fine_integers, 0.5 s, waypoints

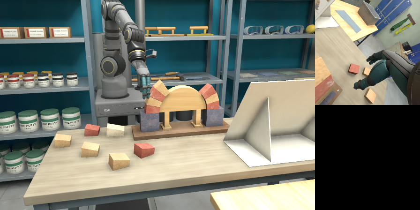R 474 103 201, -2 -2 -100, 100 9 -2, 70, tips 13 -2 105, 18 81 106, 3 81 106. Base. Camera 1329 -3 423, -94 17 -30, 18 98 -1
47426,10293,20141,21150,23189,-430,7000,1287,-175,10471,1758,8088,10563,325,8082,10585,0,0,0

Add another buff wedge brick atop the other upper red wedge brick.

60698,-1231,9477,19892,26174,1931,6983,1277,-162,10467,1756,8046,10565,327,8063,10586,1,-16,0
